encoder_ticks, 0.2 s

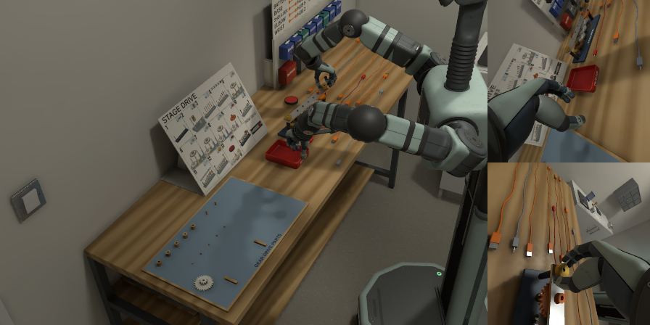R joints 122 16 -18 77 47 -62 93, 410 -505 102, 0 0 -100, -91 -41 0, 28, tips 13 19 104, 20 60 105, 5 60 105, -8 34 55. L joints 122 19 54 102 25 -10 -62, 495 -21 137, 0 0 -100, -46 89 0, 36, tips 13 -15 104, 20 -63 105, 6 -64 105, -9 -34 56. Torso joints 746. Base. Camera 450 1387 1203, 12 -78 -62, -99 -11 -7
3441,2230,1842,2921,2579,1343,3101,28,13,19,104,20,60,105,5,60,105,-8,34,55,3439,2262,2667,3211,2328,1939,1346,36,13,-15,104,20,-63,105,6,-64,105,-9,-34,56,746,0,0,2048

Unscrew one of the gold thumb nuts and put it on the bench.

3347,2271,1819,2735,2643,1098,3214,28,13,19,104,20,59,105,5,59,105,-8,34,55,3439,2262,2667,3211,2329,1939,1346,36,13,-15,104,20,-64,105,6,-63,105,-9,-34,55,746,0,0,2048
